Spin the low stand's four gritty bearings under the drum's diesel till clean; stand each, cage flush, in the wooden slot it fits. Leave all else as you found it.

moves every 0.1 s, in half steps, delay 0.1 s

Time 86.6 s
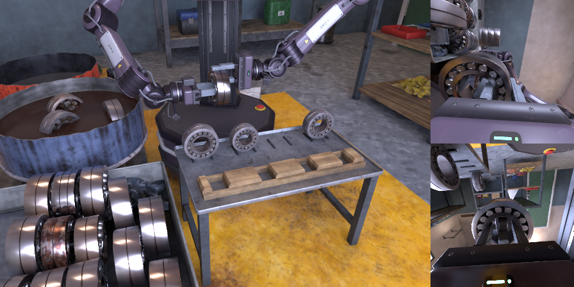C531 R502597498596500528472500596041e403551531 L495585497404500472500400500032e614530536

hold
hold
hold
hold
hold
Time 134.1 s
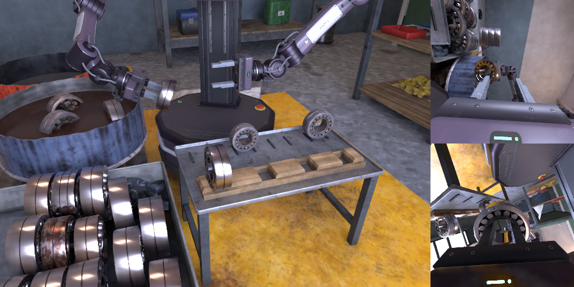C531 R462602496594533503506476597034e386544557 L495586497404500472500400500056e613530537

R564480495485478471500e515508429
R564480495485478471500e519504425
R561480494485480471500e528504423
R560482496485480471500e532502421
R558484497488482474500e536502426
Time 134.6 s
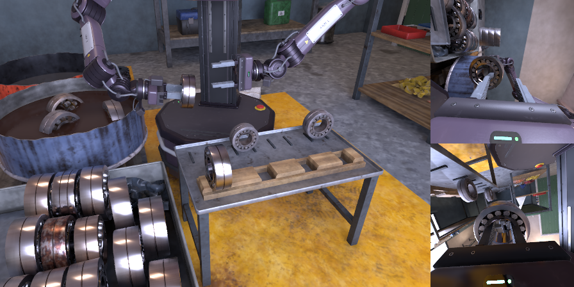C531 R478599495598512518483490598034e391546540 L495586497404500472500400500056e613530537

R557486501491488481500
R555488508495494488500
R554490517
R554490517
R547492515
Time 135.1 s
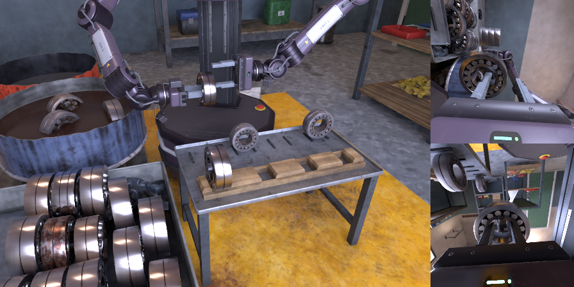C531 R495597497596501528472500596034e401550531 L495586497404500472500400500056e613530537

R539494511 L500502500500500500460
R523494509 L500502500500500500460
L498502501500500500460
hold
L500500503
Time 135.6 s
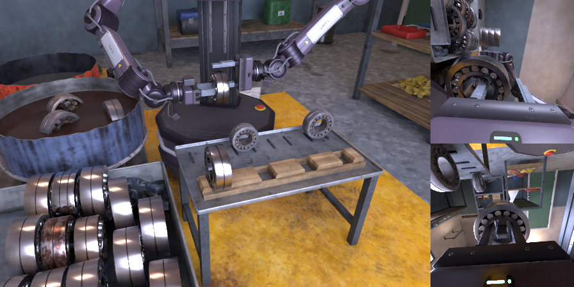C531 R502597499596502527473500596035e403551532 L495586497404500472500400499049e613530537

L500500503500500500460
L498500501498500501470
R498496501500498497500 L500502500499500498500
R500496500
R498500501 L501500502
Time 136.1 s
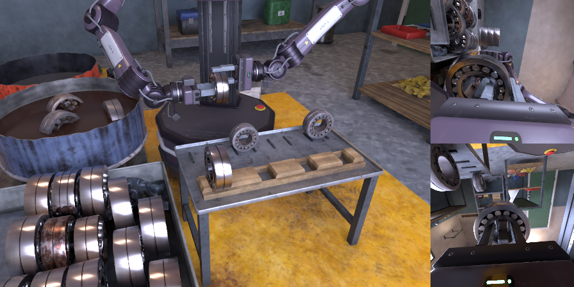C531 R502597498596501528472501596035e403551532 L495586497404499472501400500029e613530537

R498502501 L500496503
hold
hold
hold
hold
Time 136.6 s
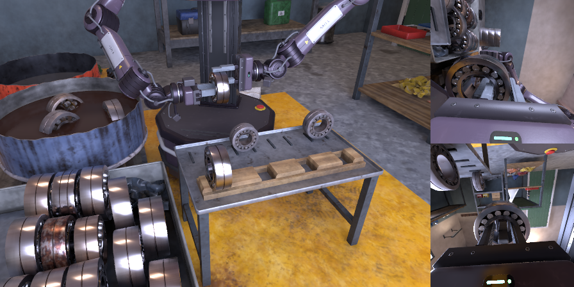C531 R502597498596500528472501596035e403551531 L495586497404500472500400500029e613530537

hold
hold
hold
hold
hold
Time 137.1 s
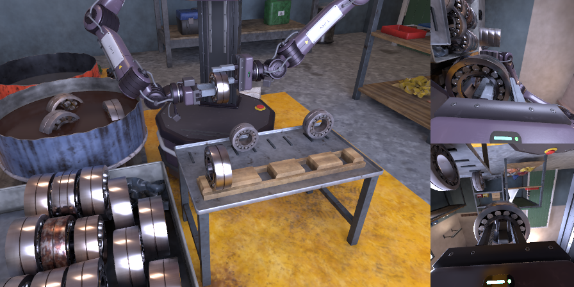C531 R502597498596500528472501596035e403551531 L495586497404500472500400500029e613530537

hold
hold
hold
hold
hold
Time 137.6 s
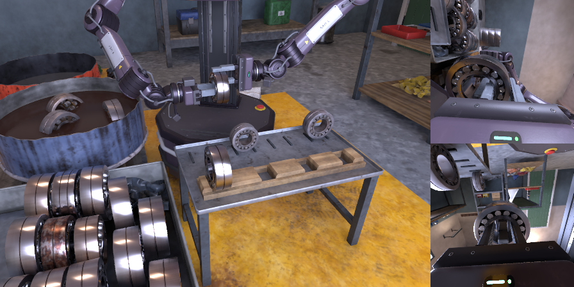C531 R502597498596500528472501596035e403551531 L495586497404500472500400500029e613530537

hold
hold
hold
hold
hold
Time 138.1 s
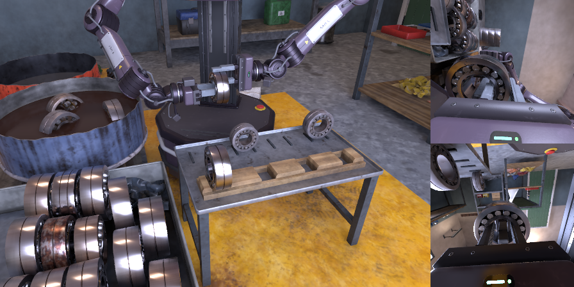C531 R502597498596500528472501596035e403551531 L495586497404500472500400500029e613530537

hold
hold
hold
hold
hold
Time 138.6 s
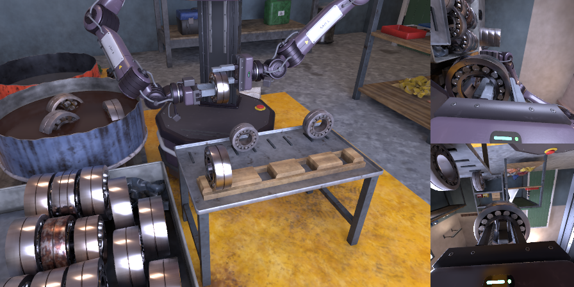C531 R502597498596500528472501596035e403551531 L495586497404500472500400500029e613530537

hold
hold
hold
hold
R497502503500500500490
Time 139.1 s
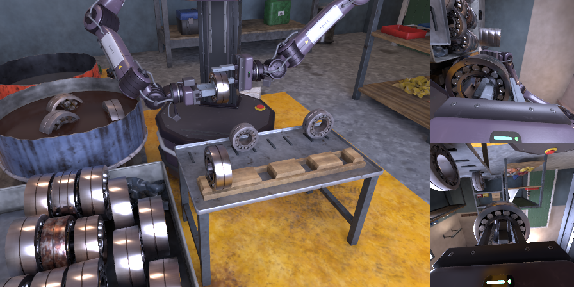C531 R502597498596500528472501596035e403551531 L495586497404500472500400500029e613530537

R497502503500500500490
R498502501500500500490
hold
R499502498500500500475
R497502500
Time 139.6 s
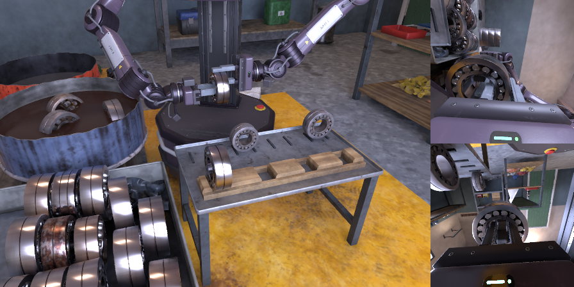C531 R502597498596499528472501596025e403551531 L495587497404501472499400500029e613530537

hold
hold
hold
hold
R497502500
